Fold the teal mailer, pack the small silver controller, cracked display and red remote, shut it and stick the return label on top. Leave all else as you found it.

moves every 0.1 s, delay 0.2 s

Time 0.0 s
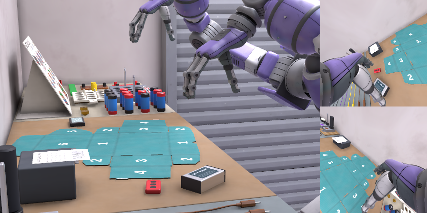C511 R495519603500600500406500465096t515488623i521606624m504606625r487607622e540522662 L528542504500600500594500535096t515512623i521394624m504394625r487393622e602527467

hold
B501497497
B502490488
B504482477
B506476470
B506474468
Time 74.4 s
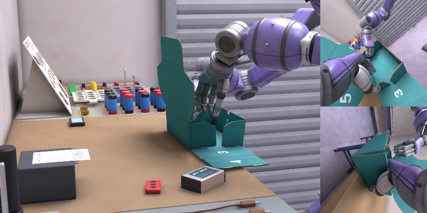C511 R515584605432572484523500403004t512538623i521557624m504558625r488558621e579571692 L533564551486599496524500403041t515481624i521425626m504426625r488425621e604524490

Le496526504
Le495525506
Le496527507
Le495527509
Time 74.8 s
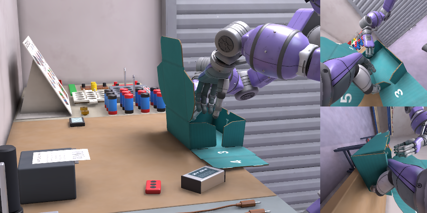C511 R515584605432572484523500403004t512538623i521557624m504558625r488558621e579572692 L533564551487599497524500403041t515481624i521425626m504426625r488425621e602535491

L498501501500500500500e494527511
Le494527513
Le493526515
Le492526518
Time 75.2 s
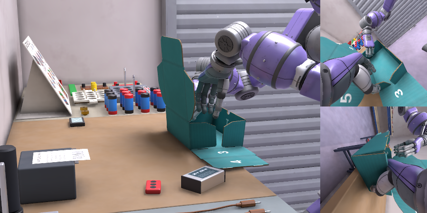C511 R515584605432572484523500403004t512538623i521557624m504558625r488558621e579572692 L533564551486599497524500403041t515481624i521425626m504426625r488425621e600547496

R498514501t503510497i500496499m500496499r500499500 L506500497503498500500t500496500i500504500m500504500r500504500e501526511
R498512501501499500500t501502500i500499500m500499500r500499500 L523496489512492499500t501496500i500503500m500502500e525524491
R498509501501499497500t500499500i500501500m500501500r500501500 L540494481519487498500t500499500i500502500r499500500e550524476
R498505501502500495500t500499500i500501500m500502500r500502500 L550494476523486499500t500499500i500502500m500501500r500501500e568527474
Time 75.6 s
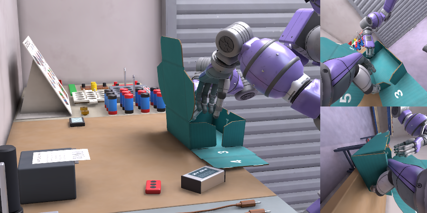C511 R515584605432572484523500403005t512538623i521557624m504558625r488559621e579572692 L535564550486599499525502403039t515480624i521426626m504426625r488426621e599556501

R498501501502500493500t500498500i500502500m500502500r500503500 L552497475523487501500t501492499i500506499m500503499e578525478
R498498500502499489500t500498500i500503500m500503500r500503500 L547505477519490503500t500501500i500501500m500501500e579520486
R500496499502498486500t501492500i500509500m500508499r500508500 L542513478514493505500t500493499i500504499m500503499e569526504
R501496498503498483500t502486501i500515501m500513500r500511500 L540524477512494506500t499503500i500498500m500500501e560542528
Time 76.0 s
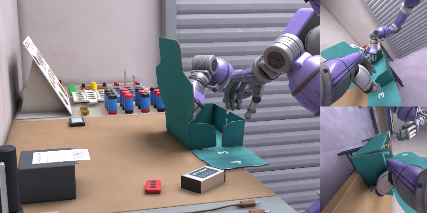C511 R515585605442580487524501403010t511535623i521560624m503560626r488561622e574569689 L557562541482594530545535418029t515475624i521432625m504430625r488428621e635569490

R502497497504499481500t503481501i500519501m500517500r500517500 L540535476511494506500i500498500e558545542
R505498495505500480500t502483501i500515501m501515500r500515500 L536543476510495506500t500503501e554536545
R506499495505500480500t502489500i500508500 L529548479509496506500e543526543
R505501496504500484500 L517552484509498506500e527520537
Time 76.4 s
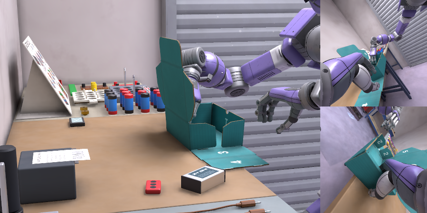C511 R517584604466594490526499403042t514520624i521577625m503576625r488575622e566565682 L575573531469584544548554431031t515476624i521430625m504430626r488429621e661587505

R503503497503500488500 L508555488508499505500m500500499e512516531
R501508498502500493500 L501554491506500504500
R500512499502500496500 L496552494505500504500
R500512500 L478543495503500503500
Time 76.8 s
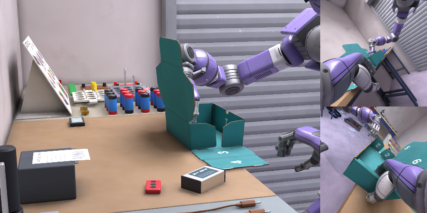C511 R520585603487599496526499403055t515512624i521582625m504582625r488582622e563564676 L581595524460575553545566440032t515477625i521430625m504430625r488429621e668594519

R500511501 L460532496502500501500
R499512501 L458515498
L468500500
Ri501502501 L482496500
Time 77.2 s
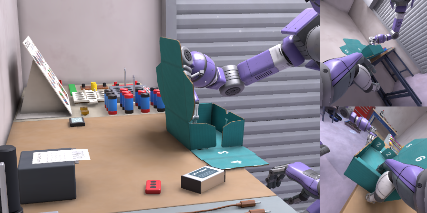C511 R520587602490599495526498403054t515512624i520581624m504582625r488582622e563564676 L570612522457570557542571444032t515477625i521430625m504430625r488429621e655597520

L494498500
hold
Ri501502501 L499500500
R500511501503500500500i501503502
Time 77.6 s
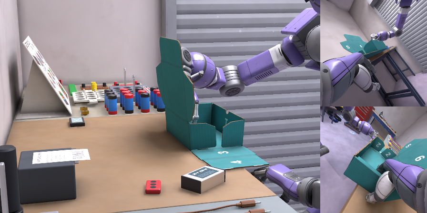C511 R520587602490599495526497403054t515512624i521581624m504582625r488582622e563564676 L563611522458571557543571444032t515477625i521430625m504430625r488429621e651597519

hold
hold
Ri501504501
L500500499
Ri501505501
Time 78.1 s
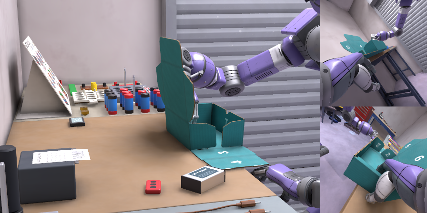C511 R520587602491599494526497403054t515512624i521580626m504582625r488582622e563564676 L563611523458571557543571444032t515477625i521430625m504430625r488429621e652597519

hold
L499501500
Ri501506500 L499494500
L500479499
L500468499500499500500
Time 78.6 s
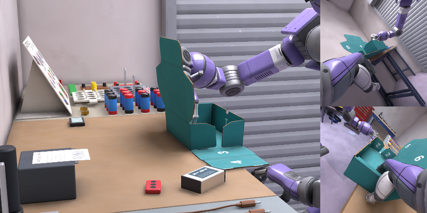C511 R520587602491599494526497403054t515512624i521580626m504582625r488582622e563564676 L563610522458571557543571444032t515477625i521430625m504430625r488429621e652596519

L499465500
L496465501500500500500
Ri501506500 L493466503m500499501
Ri501506500 L490467505499501500500
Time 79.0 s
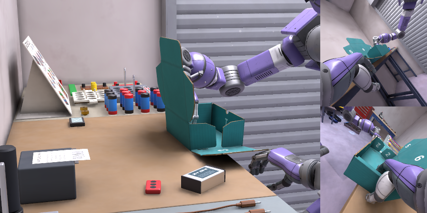C511 R520587602491599494526497403055t515512624i521581625m504582625r488582622e563564676 L564599522457571556543570444032t515477625i521430625m504430625r488429621e653595516

Ri501507501 L487468507499502499500
L485470509499503499500
L482471511499504499500m500499500
L479472512499505500500
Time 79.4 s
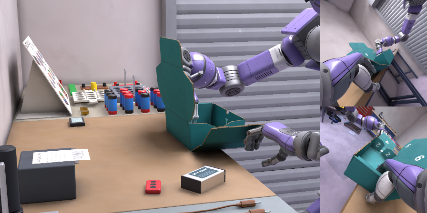C511 R520587602491599494526497403055t515512624i521581625m504582625r488582622e563564676 L559582525459572556543569442032t515477625i521430625m504430626r488429621e646591510

L478475513499505500500
L477476514499505501500
L477478515498506503500
L476480517497507504500
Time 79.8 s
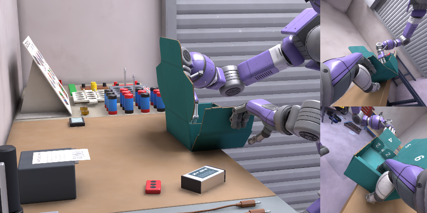C511 R520587602491599494526497403055t515512624i521581625m504582625r488582622e563564676 L552571530463573557539568438032t515477625i521430625m504430626r488429621e636588506

Ri502507501 L476481520495507505500m500499500
L476484522493508505500
L477489522490508504500
Ri501508500 L479495522487506502500m500499500
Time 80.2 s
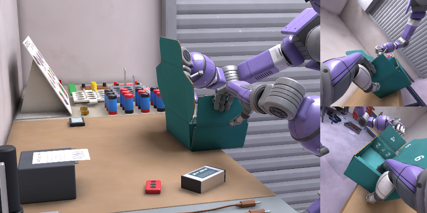C511 R520587602491599494526497403055t515512624i521581625m504582625r488582622e563564676 L542562538465574557528566431032t515477625i521430625m504430625r488429621e621582506

L481498522483505501500
L484502521480503501500
L486509520479501500500
L490515516483499500500i500498501
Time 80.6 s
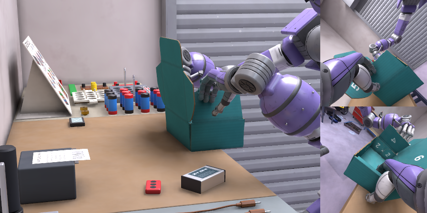C511 R520587602491599494526497403055t515512624i521581625m504582625r488582622e563564676 L532559548468585541517548414032t515477625i521431625m504429625r488429621e605572507

L496519507
L501520500500500501500i500498501
L503520497502501501500i500499500
L503516497502501500500
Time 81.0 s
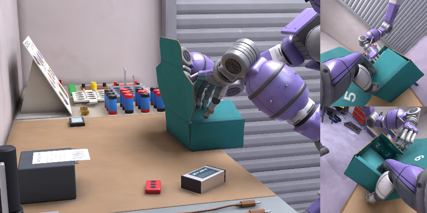C511 R520587603491599494526497403055t515512624i521582625m504582625r488582622e563564676 L529564553468592524518530406032t515477625i521429625m504429625r488429621e602570508

Li500502500
hold
Li500503500
hold
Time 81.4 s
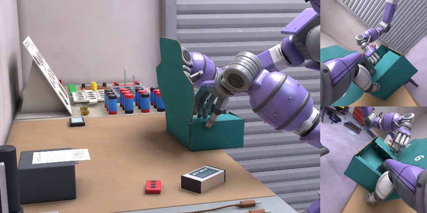C511 R520587602491599494526497403055t515512624i521582625m504582625r488582622e563564676 L530570552467591526516533407034t515477625i521427626m504429625r488429621e606574508

Ri502508501 L499504500499500500500t500494500i500508499m500505500r500504500
L498508502497499499500
L498512503494498498500t500499500m500505500r500504500
L498515503490497497500i500502500m500505500r500504500
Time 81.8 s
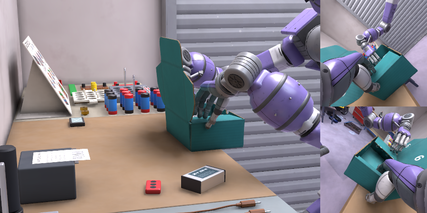C511 R520587602491599494526497403055t515512624i521582625m504582625r488582622e563564676 L530570552467591526516533407032t515476625i521428626m504430625r488429621e606574508

L497519503487497496500i500501500m500505500r500504500
L497521503484496496500t501497500i500501500m500501500r500504500
L497519502485496496500t501489498i500505499m500501499r500505500
L498516501488497496500i500506499
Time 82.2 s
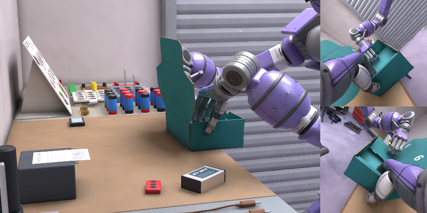C511 R520587602490599494526497403055t515512624i521582626m504582625r488582622e563564676 L529577553471595509522516404028t514477625i521432626m504436626r488436621e604572508

L498512500491497497500t501488497i500506498m500503499
L498510501494498498500t501488497m500503499
Ri501509500 L499507501t502488497i500504499
L499506500t502487497i500504499
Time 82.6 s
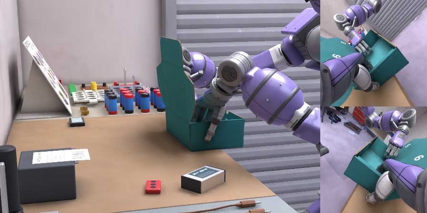C511 R520587602490599494526497403055t515512624i521581626m504582625r488582622e563564676 L529581553475597492527499404022t514473624i521436625m504436625r488439621e602571509

L499506499t502486497i500505500m500502500r500501500
L499505499501500500500t503485497i500506499m500503500
L499505498502501500500t503484496m500503499r500502499
L500505498503501500500t503483496i500507498m500504499
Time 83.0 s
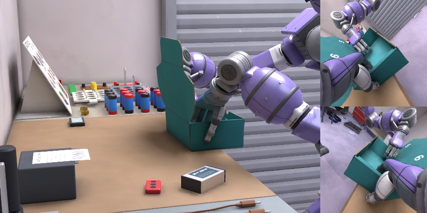C511 R520587602490599494526497403055t515512624i521582626m504582625r488582622e563564676 L529582553475596490527497404021t514473624i521436625m504437624r488439621e602571509

L500505498t503482495i500508498r500503499
L500504498502501500500
L500504497503501500500t503481494i500510497m501506498
L500503497503501500500
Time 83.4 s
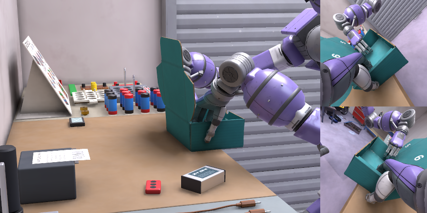C511 R520587603491599494526497403055t515512624i521582625m504582625r488582622e563564676 L529582552474596494526501404020t514471624i521436625m504437625r488439621e604572508

L500503498503501500500t503479493i500513496m501508497r500504499
L500502497503500500500
L500502497503500500500t503477493i499514496m500509497
L500501497503501500500t503477492i499515495m500509496r501505498
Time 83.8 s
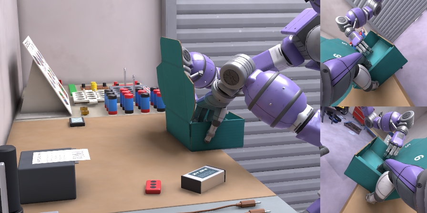C511 R520587603491599494526497403055t515512624i521582625m504582625r488582622e563564676 L530581552473596499525505403019t514470624i521436625m504437625r487439622e605572508

Ri502508500 L500501496503501500500
L500500496504500501500t504476491i499516494m500510495r501506498
L500500496503500501500
Ri501507500 L500499497503501501500t504475491i500517494m501511496r500507497
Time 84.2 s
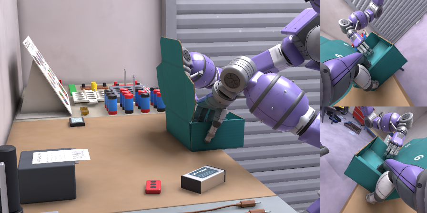C511 R520587603491599494526497403056t515512624i521583625m504582625r488582622e563564676 L530581551472596503524510403017t514469623i521436625m504437625r488439622e606573507

Ri501507500 Lt504475490i500516494m501510496
Lt503475490i500515495m501509497r500506498
Lt503475489m500507497
Ri501507501 Lt503474489i499513495m500507497
